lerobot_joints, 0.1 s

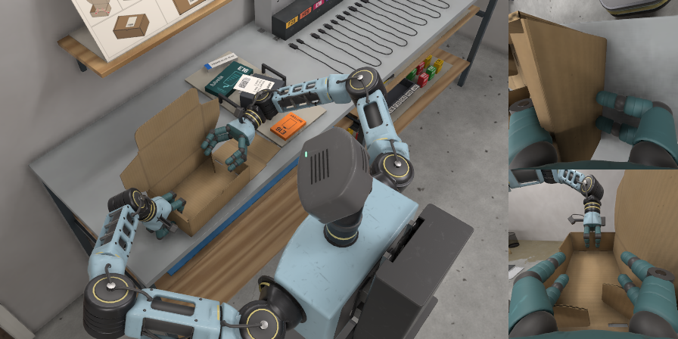R joints 102 51 -126 85 13 60 157, 510 -109 93, -1 98 -18, 100 1 1, 76, tips 19 -46 131, 19 46 131, -19 46 130, -19 -46 131. L joints 109 40 -121 93 -50 50 125, 505 87 10, 1 -51 -86, -1 86 -51, 8, tips 19 10 106, 19 -14 109, -19 -14 109, -19 10 106. Torso joints 542. Base. Camera -169 466 1122, 43 -46 -78, -76 -65 -3
{"right_j1.pos": 102.5, "right_j2.pos": 50.9, "right_j3.pos": -126.0, "right_j4.pos": 84.9, "right_j5.pos": 13.2, "right_j6.pos": 60.1, "right_j7.pos": 156.6, "right_grip.pos": 68, "right_thumb_x.pos": 18.5, "right_thumb_y.pos": -45.8, "right_thumb_z.pos": 131.2, "right_index_x.pos": 18.6, "right_index_y.pos": 46.0, "right_index_z.pos": 131.4, "right_middle_x.pos": -18.6, "right_middle_y.pos": 45.7, "right_middle_z.pos": 130.4, "right_ring_x.pos": -18.6, "right_ring_y.pos": -45.9, "right_ring_z.pos": 131.2, "left_j1.pos": 109.1, "left_j2.pos": 39.9, "left_j3.pos": -121.3, "left_j4.pos": 93.4, "left_j5.pos": -49.8, "left_j6.pos": 50.3, "left_j7.pos": 124.7, "left_grip.pos": 8, "left_thumb_x.pos": 18.6, "left_thumb_y.pos": 10.5, "left_thumb_z.pos": 105.7, "left_index_x.pos": 18.6, "left_index_y.pos": -14.1, "left_index_z.pos": 108.9, "left_middle_x.pos": -18.6, "left_middle_y.pos": -13.9, "left_middle_z.pos": 109.2, "left_ring_x.pos": -18.6, "left_ring_y.pos": 10.4, "left_ring_z.pos": 105.7, "t1.pos": 542.4, "forward.pos": 0.0, "left.pos": 0.0, "turn_left.pos": 0.0}

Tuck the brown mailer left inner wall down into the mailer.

{"right_j1.pos": 101.1, "right_j2.pos": 50.3, "right_j3.pos": -125.7, "right_j4.pos": 83.8, "right_j5.pos": 13.9, "right_j6.pos": 60.7, "right_j7.pos": 156.0, "right_grip.pos": 67, "right_thumb_x.pos": 18.5, "right_thumb_y.pos": -45.3, "right_thumb_z.pos": 131.3, "right_index_x.pos": 18.6, "right_index_y.pos": 45.9, "right_index_z.pos": 131.4, "right_middle_x.pos": -18.6, "right_middle_y.pos": 45.5, "right_middle_z.pos": 130.9, "right_ring_x.pos": -18.6, "right_ring_y.pos": -48.3, "right_ring_z.pos": 130.9, "left_j1.pos": 105.9, "left_j2.pos": 40.5, "left_j3.pos": -120.8, "left_j4.pos": 92.6, "left_j5.pos": -48.9, "left_j6.pos": 48.5, "left_j7.pos": 121.8, "left_grip.pos": 0, "left_thumb_x.pos": 18.6, "left_thumb_y.pos": 10.0, "left_thumb_z.pos": 107.7, "left_index_x.pos": 18.6, "left_index_y.pos": -9.1, "left_index_z.pos": 106.9, "left_middle_x.pos": -18.6, "left_middle_y.pos": -9.9, "left_middle_z.pos": 106.2, "left_ring_x.pos": -18.6, "left_ring_y.pos": 8.0, "left_ring_z.pos": 106.3, "t1.pos": 540.4, "forward.pos": 0.0, "left.pos": 0.0, "turn_left.pos": 0.0}
